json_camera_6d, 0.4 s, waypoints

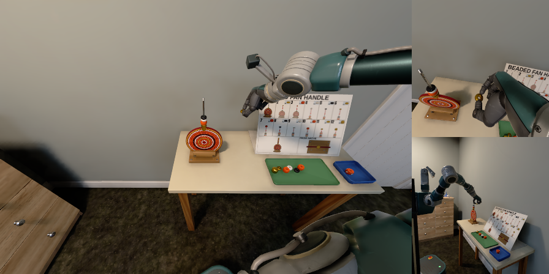R 138 -91 515, -40 61 68, 25 -64 72, 8, tips 18 30 107, 18 61 109, 7 45 65, -10 42 58, -22 41 53. Base. Head -25 42. Camera 555, 0 -74 -67
{"arm": {"position": [0.138, -0.091, 0.515], "rotation": [-0.880, -0.462, -0.107, 0.249, -0.643, 0.724], "gripper": 0.008, "thumb": [0.018, 0.030, 0.107], "index": [0.018, 0.061, 0.109], "middle": [0.007, 0.045, 0.065], "ring": [-0.010, 0.042, 0.058], "little": [-0.022, 0.041, 0.053]}, "base": [0.000, 0.000, 0.000], "head": [-0.437, 0.732]}

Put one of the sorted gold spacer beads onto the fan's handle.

{"arm": {"position": [0.040, -0.147, 0.493], "rotation": [-0.904, -0.334, -0.266, 0.025, -0.663, 0.748], "gripper": 0.000, "thumb": [0.018, 0.033, 0.105], "index": [0.019, 0.054, 0.106], "middle": [0.007, 0.045, 0.065], "ring": [-0.011, 0.043, 0.058], "little": [-0.021, 0.041, 0.053]}, "base": [0.000, 0.000, 0.000], "head": [-0.435, 0.733]}
